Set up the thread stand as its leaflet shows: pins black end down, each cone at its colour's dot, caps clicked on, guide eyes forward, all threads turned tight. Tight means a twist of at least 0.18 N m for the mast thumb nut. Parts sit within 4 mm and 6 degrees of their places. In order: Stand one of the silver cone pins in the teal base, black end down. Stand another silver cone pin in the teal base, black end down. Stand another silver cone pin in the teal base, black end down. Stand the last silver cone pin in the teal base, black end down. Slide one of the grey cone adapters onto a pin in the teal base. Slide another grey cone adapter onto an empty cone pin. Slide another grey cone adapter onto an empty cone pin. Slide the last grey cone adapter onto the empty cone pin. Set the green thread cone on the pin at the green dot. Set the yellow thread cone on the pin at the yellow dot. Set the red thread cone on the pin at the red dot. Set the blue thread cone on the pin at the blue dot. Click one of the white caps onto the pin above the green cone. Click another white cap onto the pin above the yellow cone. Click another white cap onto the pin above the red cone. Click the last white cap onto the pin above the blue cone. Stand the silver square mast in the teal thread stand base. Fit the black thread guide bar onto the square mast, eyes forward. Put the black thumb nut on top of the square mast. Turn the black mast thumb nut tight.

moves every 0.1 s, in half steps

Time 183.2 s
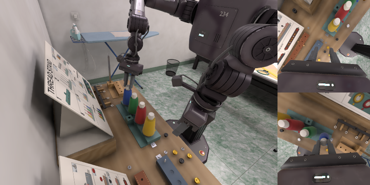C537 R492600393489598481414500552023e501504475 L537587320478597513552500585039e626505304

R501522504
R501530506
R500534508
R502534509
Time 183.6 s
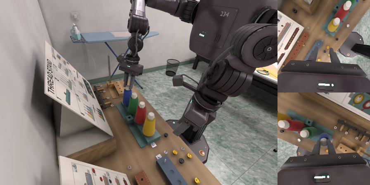C537 R492600393488597480414500552023e501504475 L538587320477596513552500586039e625506304

R504532511
R504524511
R502514511
R502506509
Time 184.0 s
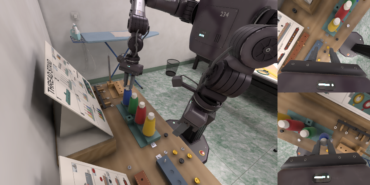C537 R492600393489597481414500552023e501504475 L537588320478597514552500586039e625506304

R503498507
hold
hold
R503498505500500500516
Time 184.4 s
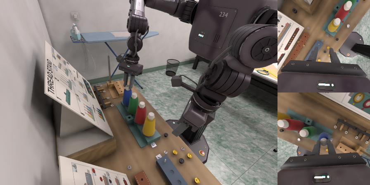C537 R492600394489598482414500552023e501504476 L537587320478597513552500585039e626506304

hold
hold
hold
hold
hold
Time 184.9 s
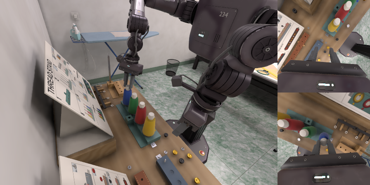C537 R492600394489598481414500552023e501504476 L537587320478597513552500585039e626506304

hold
hold
hold
hold
R501496502
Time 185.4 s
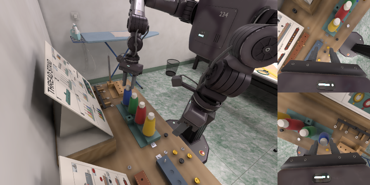C537 R492600394490598482414500552039e501504476 L537587320478597513552500585039e626506304

R501480502
R501460504
R500450510500504502500
R499450520500508502500e506474518
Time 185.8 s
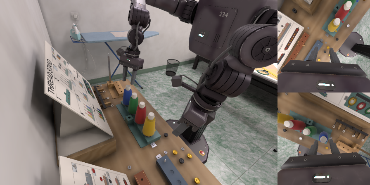C537 R492591395488598482415500553039e501501478 L537587320478597514552500585039e626506304

R493460539500512500500e506478534
R488472561500516500500e506490553
R485488581498522500500e508502572
R482498594498526501500e512508579
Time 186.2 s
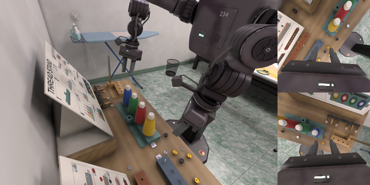C537 R489587409486597483424500565039e503498490 L537587320478597514552500585039e626505304

R478506600498530501500e517514582
R478510600498532501500e522518579
R476516599500530502500
R473516594500530502500
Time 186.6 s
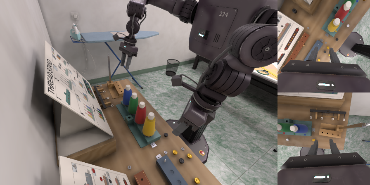C537 R483589431481597485441500581039e508501509 L537587320478597513552500585039e626506304

R469516589500528502500
R463516580500524502500
R458514558500518502500
R457510535500514502500e504500507
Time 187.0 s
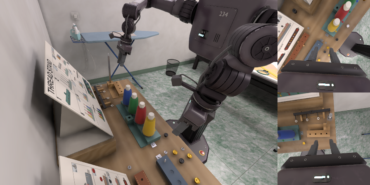C537 R475593446477597488455501589039e514507521 L537587321478597513552500585039e626506304

R464504514
R475500500502504500500
R487498495502504500500
R495498497
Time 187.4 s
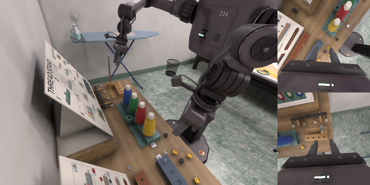C537 R469593446477597490458500591039e513506519 L537587320478597513552500585039e625505304

hold
R500498502
hold
hold
hold
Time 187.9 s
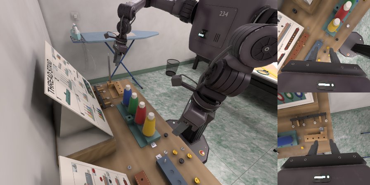C537 R469593446477597490459500591039e513506519 L537587320478597513552500585039e626505304

hold
hold
R504500499
hold
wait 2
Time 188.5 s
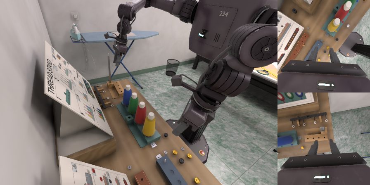C537 R469593446477597490458500591039e513506519 L537587320478597513552500585039e626505304

R489498495500502502491
R476496488498504501500
R468496486498504500500
R470498487500502500500
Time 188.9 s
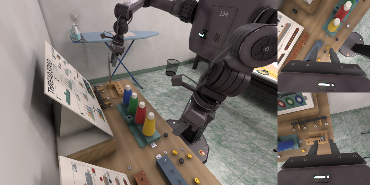C537 R464593443476597489461501592036e511505516 L537587320478597513552500586039e626505304

R474498488
R481498491
R492498498
R500498500
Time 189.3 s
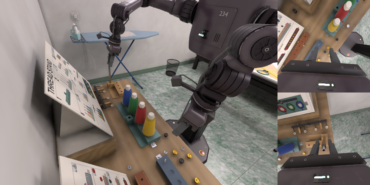C537 R460593442476597490461500592030e509505512 L537587320478597513552500585039e626505304

hold
hold
R502500500500500500470
hold
R501498502
